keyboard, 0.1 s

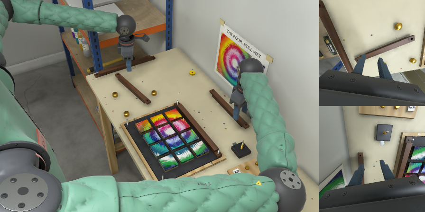R 307 916 896, 0 100 -1, -74 -1 -67, 46. L -144 919 1206, 0 100 0, 4 0 -100, 35. Base. Camera 1029, -1 70 72, 100 1 0

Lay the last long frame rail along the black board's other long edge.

R> d2 f5 w22 e3 L> a22 w19 q5
